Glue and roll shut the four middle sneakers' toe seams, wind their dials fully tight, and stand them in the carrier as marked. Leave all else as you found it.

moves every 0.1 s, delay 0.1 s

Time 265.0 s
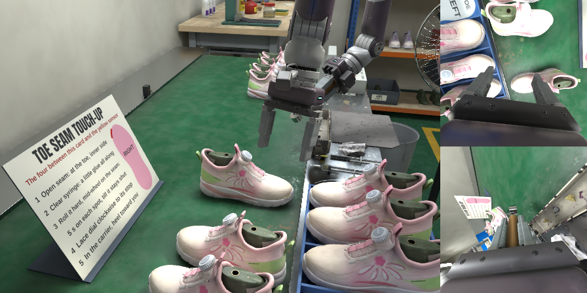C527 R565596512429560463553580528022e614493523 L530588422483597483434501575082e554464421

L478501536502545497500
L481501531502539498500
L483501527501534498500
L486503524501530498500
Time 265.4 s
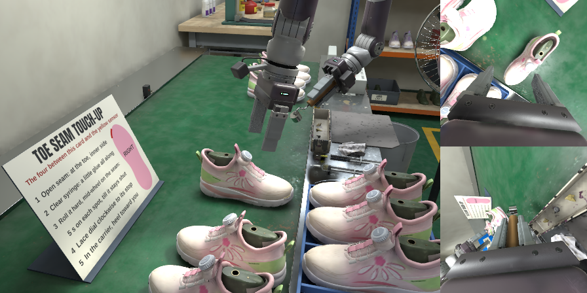C527 R565596512429560463553580528022e614493523 L521589437481598497490501599082e551466424

L488507521501527498500
L491509514501519498500
L496508506501509499500
L499505500
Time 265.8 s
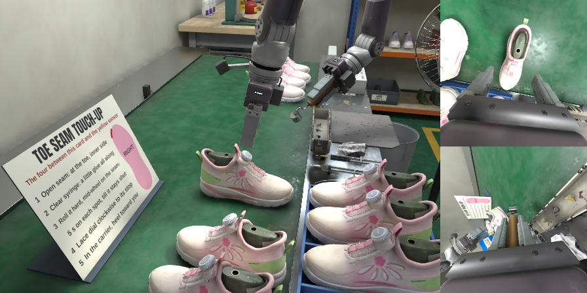C527 R565596512429560463553580528022e614493523 L517592445483599503523501597082e549471425

hold
hold
hold
L501506498
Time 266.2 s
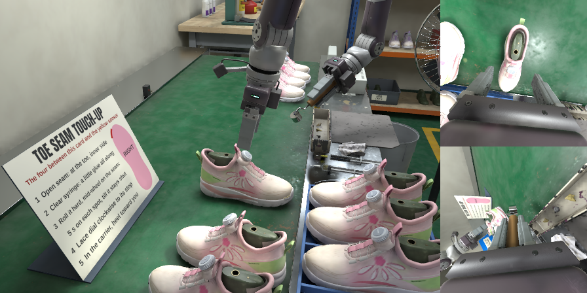C527 R565596512429560463553580528022e614493523 L516593445483598504524500597082e548472425

L500514498500501500500
L500525498500502500500
L500533498
L499538498500501501500
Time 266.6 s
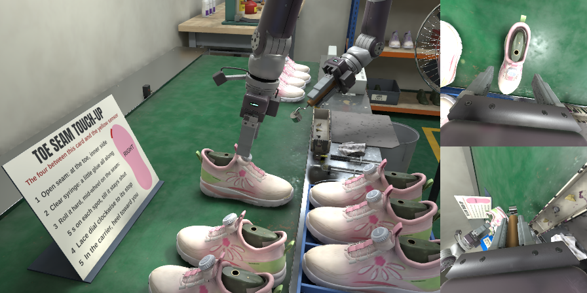C527 R565596512429560463553580528022e614493523 L517601445484599504526500597082e545480427

L499538498501501501500
L499532499
L500525499
L500516499
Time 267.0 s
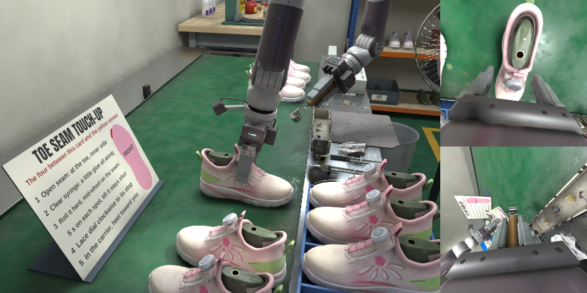C527 R565596512429560463553580528022e614493523 L516616444484599504526500596082e543494428

L500508499500500501460
L500502500500500501460
L500500500500500501460
L500499499500500500490
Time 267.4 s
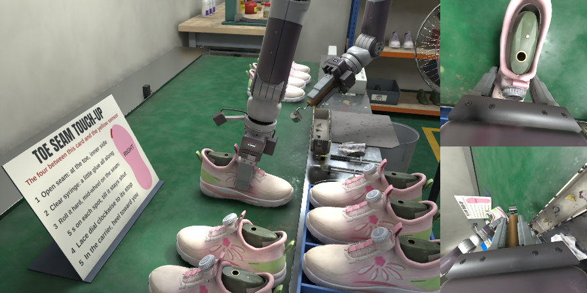C527 R565596512429560463553580528022e614493523 L517620444483598504527500596068e544496428

L500499499500500500490
L499499499500499500490
L498499500501497501500
L494499501501491501500
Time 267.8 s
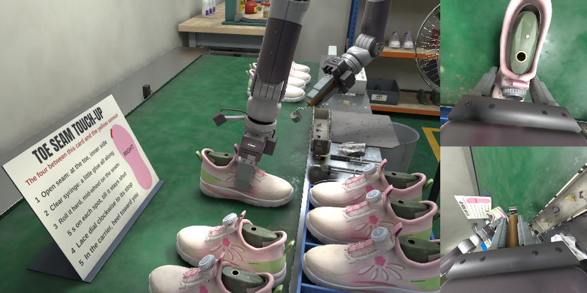C527 R565596512429560463553580528022e614493523 L516620444484599504526500597068e543496428

R500499498 L491498503500484500500
R499499494 L489498503500477499500
R497499487500501500500 L490498503500472500500
R494498475501503499500 L493498501501468501500
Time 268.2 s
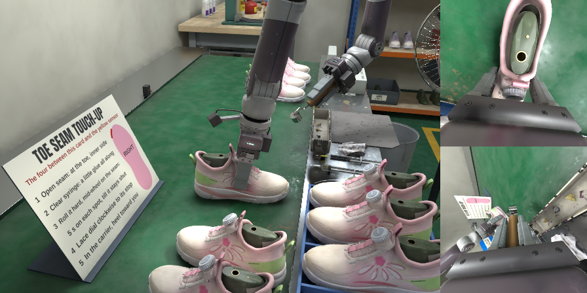C527 R564596511429560463553580528022e613493521 L512620446483599500499500600068e543498430

R492498463501504498500 L497498499501467501500
R490499455501504498500 L499498498500466500500
R489499453501504498500 L499498499501466500500
R489499452501504498500 L499498499501467500500
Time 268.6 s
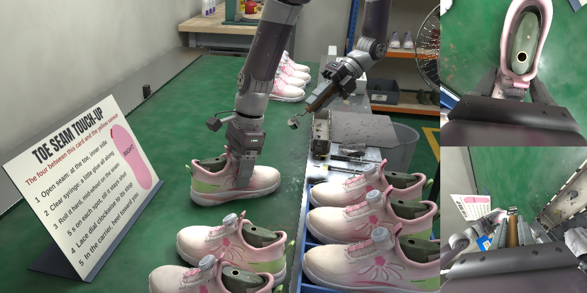C527 R560596496429563469557578525022e605490509 L510620446485598491451500587068e544500431

R489499452501504498500 L499499499500468500500
R489500453501504498500 L499500500500473501500
R490502456501504498500 L500502500501478501500
R490507464 L500505500501487501500
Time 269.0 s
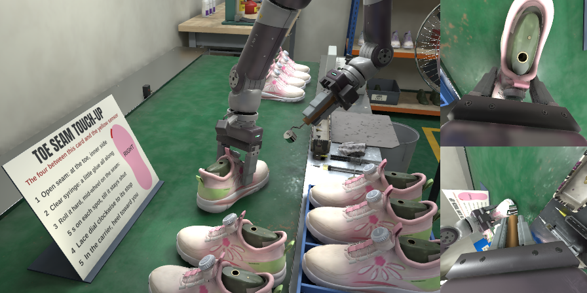C527 R555596476429566475562575523022e595489489 L509620446490598485419501559068e544503431

R491513474500502500500 L500507500501494501500
R493520485 L500509501
R495523494 L500511500
R496520499
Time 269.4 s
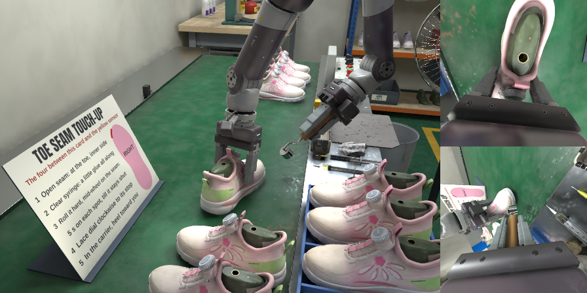C527 R552603466429566477563575522022e591497481 L509620446492599485415501552067e544505431

R497513501
R498506501
hold
hold
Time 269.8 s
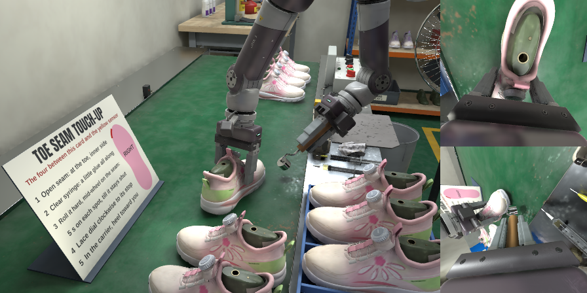C527 R551608466429566477563575522022e590501481 L509620446492599485415501552067e543505431

hold
hold
hold
R498500502
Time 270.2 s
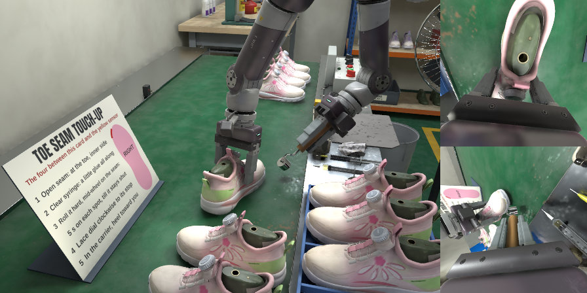C527 R551608466429566477563575522022e590501481 L509620446492599485415501552067e543505431

hold
hold
R499499501
hold
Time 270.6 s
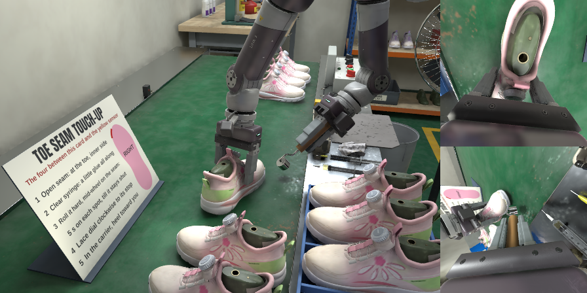C527 R551608466429566477563575522022e590501481 L509620446492599485415501552067e543505431

hold
hold
R496503502500501500500
R492506503500503500500
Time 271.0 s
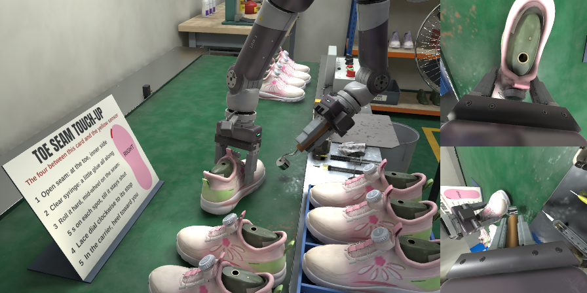C527 R551608466429566477563575522022e590501481 L509620446492599485415501552067e543505431

R488508504501505500500
R486509503501505500500
R487507501
R487504500500501500500
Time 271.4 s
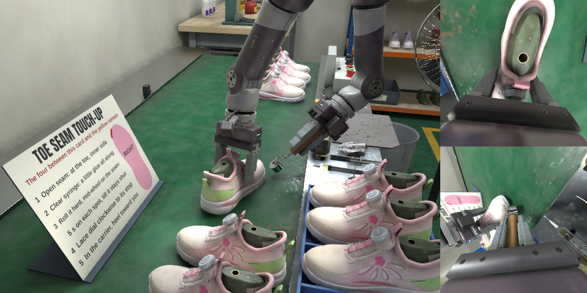C527 R546612467428567482564575518022e588505479 L509620446492599485415501552067e543505431

R488501499
R489501498
R486502498
R485502499 L500512501
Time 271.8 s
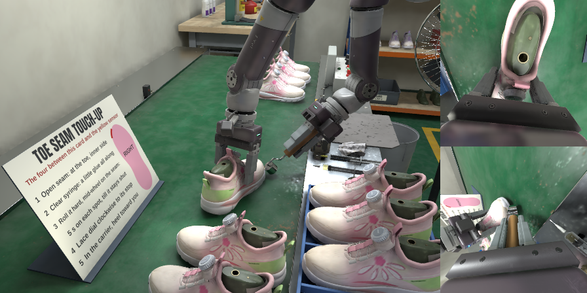C527 R543612467429568482565574518022e587504478 L510620446491598484414501551067e543505431

R485502499
hold
hold
hold
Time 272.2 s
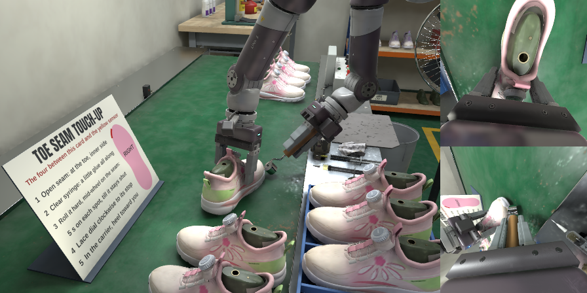C527 R543612467429568482566573518022e587504477 L510620446491598484414500550067e543505431

hold
hold
hold
hold
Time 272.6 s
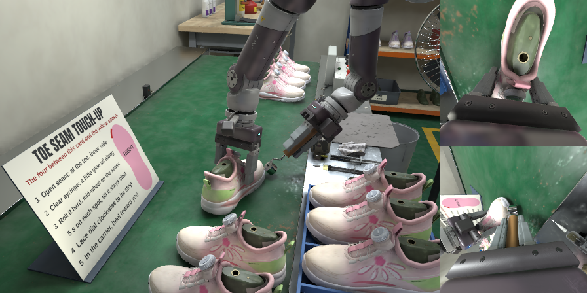C527 R543612467429568482566573518022e587504477 L510620446491598484414500550067e543505431

hold
hold
hold
hold
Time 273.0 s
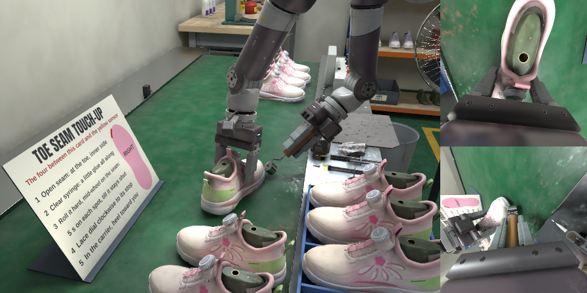C527 R543612467429568482566573518022e587504477 L510620446491598484414500550067e543505431

R485503499
R483503499
R482503498
R481503498
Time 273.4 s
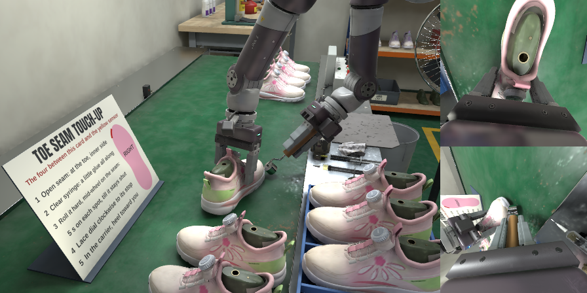C527 R543612467429569482566573518022e587504477 L510620446491598484413500550067e543506431

hold
R480503498
hold
hold
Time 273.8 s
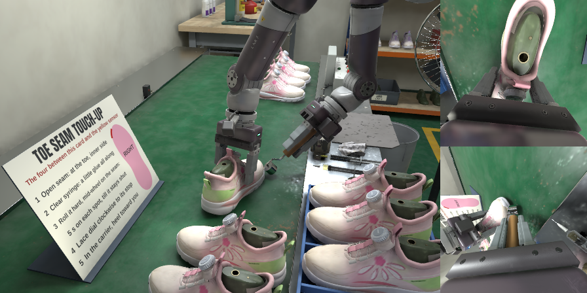C527 R543612467430569483567572518022e587503477 L510620446491598484413500550067e543506431

hold
R480503498
hold
hold
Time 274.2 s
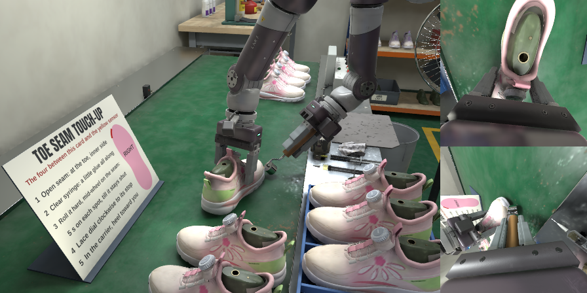C527 R543612467430569483567572518022e587503477 L510620446491598484413500549067e543506431

R479503498
hold
hold
hold
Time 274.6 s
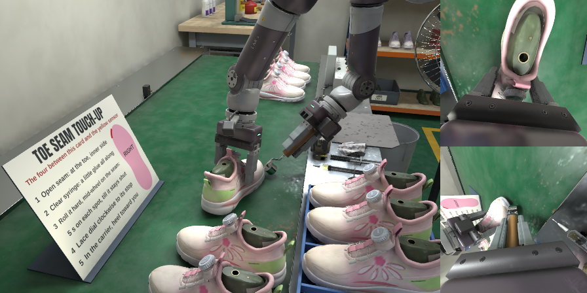C527 R543612467430570483567572518022e587503477 L509620446491598484413500549067e543506431

hold
hold
hold
hold
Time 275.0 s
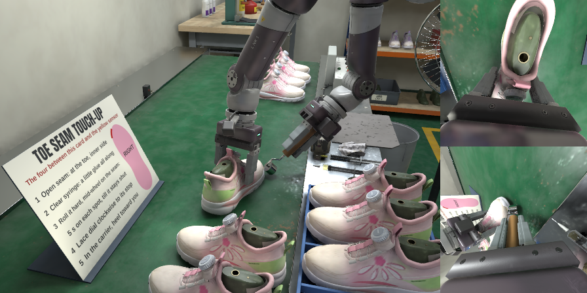C527 R543612467430570483567572518022e586503477 L509620446491598484413500549067e543506431

hold
hold
hold
hold
